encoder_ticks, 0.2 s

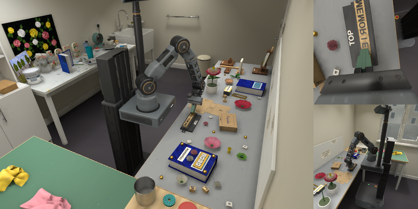R joints -47 42 118 -29 52 -17, 318 175 858, -2 -58 -82, -100 3 0, 0. Torso joints 541. Base. Camera 653 -1017 1677, -39 76 -53, 90 43 -5
1510,2523,3391,1721,2639,1860,0,541,0,0,2048

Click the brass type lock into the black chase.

1491,2561,3350,1713,2711,1878,0,541,0,0,2048
